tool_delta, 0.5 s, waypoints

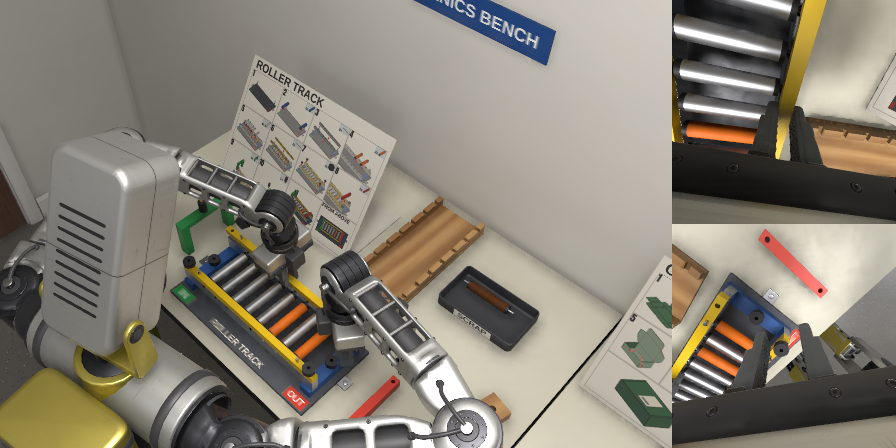R 16 1041 631, 0 100 0, 16 0 -99, 32. L -93 1120 845, 6 100 6, 70 -9 71, 13. Base. Camera 1208, 0 75 66, 100 0 0

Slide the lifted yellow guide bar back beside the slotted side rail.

R499499500 L499500510507500500494 B499500500
